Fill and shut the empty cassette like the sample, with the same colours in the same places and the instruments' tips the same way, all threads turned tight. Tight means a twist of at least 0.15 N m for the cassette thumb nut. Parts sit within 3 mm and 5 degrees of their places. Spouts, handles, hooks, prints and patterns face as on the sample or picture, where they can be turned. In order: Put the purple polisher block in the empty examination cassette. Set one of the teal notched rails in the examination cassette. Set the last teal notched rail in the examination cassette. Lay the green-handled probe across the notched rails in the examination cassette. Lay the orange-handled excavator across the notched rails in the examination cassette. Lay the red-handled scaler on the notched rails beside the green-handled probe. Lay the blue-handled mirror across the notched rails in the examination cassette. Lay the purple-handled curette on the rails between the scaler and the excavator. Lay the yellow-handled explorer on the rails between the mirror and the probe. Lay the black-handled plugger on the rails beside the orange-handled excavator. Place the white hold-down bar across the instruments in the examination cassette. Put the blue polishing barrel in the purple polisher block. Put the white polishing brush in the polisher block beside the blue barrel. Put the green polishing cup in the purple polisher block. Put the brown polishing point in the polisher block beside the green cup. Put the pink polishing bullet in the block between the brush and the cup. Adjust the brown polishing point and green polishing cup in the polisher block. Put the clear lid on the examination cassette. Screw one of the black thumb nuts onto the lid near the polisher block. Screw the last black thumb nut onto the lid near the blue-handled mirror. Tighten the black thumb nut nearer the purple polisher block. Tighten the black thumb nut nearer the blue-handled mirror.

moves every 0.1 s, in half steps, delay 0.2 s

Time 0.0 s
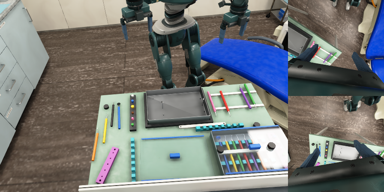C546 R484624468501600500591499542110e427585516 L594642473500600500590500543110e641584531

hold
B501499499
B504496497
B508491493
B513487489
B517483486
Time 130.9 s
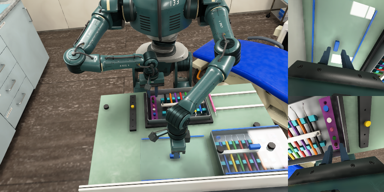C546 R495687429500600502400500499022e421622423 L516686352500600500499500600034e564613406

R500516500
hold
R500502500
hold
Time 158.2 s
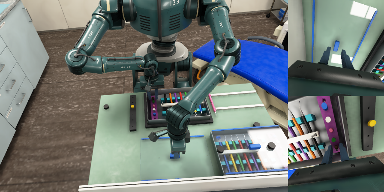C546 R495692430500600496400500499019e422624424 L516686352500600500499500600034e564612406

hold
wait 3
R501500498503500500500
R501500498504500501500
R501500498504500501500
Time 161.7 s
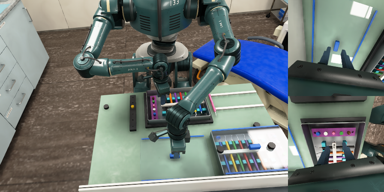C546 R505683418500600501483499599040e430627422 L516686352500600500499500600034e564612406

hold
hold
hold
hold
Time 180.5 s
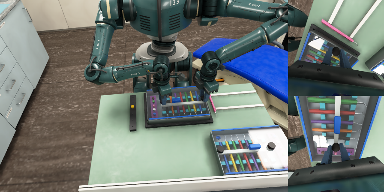C546 R506684417501600501529500404024e434647431 L555685419500600500535500406024e620595427

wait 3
R500500500500500500510 L500500500500500500510
R500500500500500500508 L500500500500500500508
hold
hold
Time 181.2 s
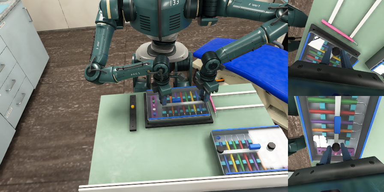C546 R506684417501600501529500404034e434647431 L555685419500600500535500406032e620595427

R500502500500488500500 L500500500500484500500
R500504500500456500500 L501502498500450500500
R498504499500424500500 L501502498500420500500
R498502499500404500500 L500502500500402500500
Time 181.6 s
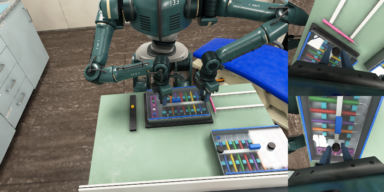C546 R506685417501600501536500407032e434647431 L555685419500600500544500410032e620595428

R500498500500396500500 L500500500500394500500e505510504
R500498500500396500500 L500500500500390500500
R500500500500394500500 L500500500500388500500
R500500500500394500500 L500500500500390500500e505510504
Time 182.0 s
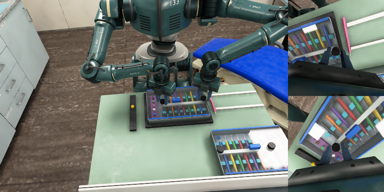C546 R506685417501600501589500454032e432642428 L555685418500600500593500464032e622598428

R500500500500394500500 L500500500500390500500
R500500500500394500500 L500500500501390498500
R500500500500394500500 L500500500501388498500
R500500500500394500500e498468486 L500500500500388500500e503508502
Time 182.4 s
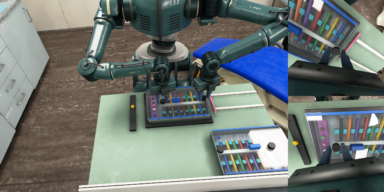C546 R506685417501600501595499531032e432635425 L555685418500600500590500544032e623601429

R500500500500394500500 L500500500498390499500
R500498500500394500500 L499500502498390499500
R500498500500394500500 L499500502500390500500
R500500500500394500500 L500500500500390500500e506508505
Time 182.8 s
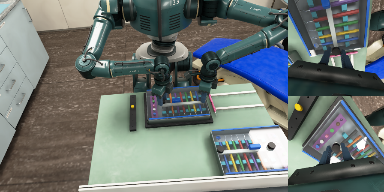C546 R506685417500600501544499590032e431629422 L555685418500600500527500596032e623603430

R501500498500394500500 L501500498500390500500
R500500500500394500500 L500498500500390500500
R500498500500394500500 L500500500500388500500e502508504
R502500501500394500500 L500500500500388500500
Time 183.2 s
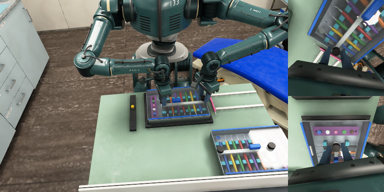C546 R506684417500600501467499594032e431625420 L555685418500600501448499585032e624606431

R500500500500394500500 L500500500501390498500
R500500500500394500500 L499500502501390498500
R501498498498394499500 L500500500498390499500e500510503
R502500501498394499500 L500500500498390499500
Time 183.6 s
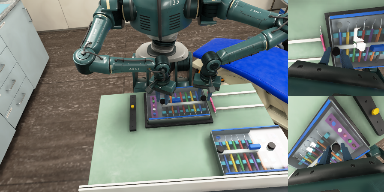C546 R506684417500600501409500542032e432620419 L555685418500600501402500518032e625608432

R500500500500398500500 L500500500500390500500
R500500500500406500500 L500500500500390500500e500508503
R500500500500426500500 L500500500500392500500
R500500500500460500500 L500500500500402500500
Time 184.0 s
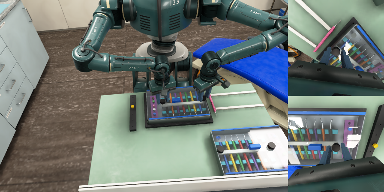C546 R507684417501600500406501466032e432616418 L555685418500600500420500440032e626611433

L500500500501422498500
L500500500501460498500
R500500500 L500500500500488500500
L500500500
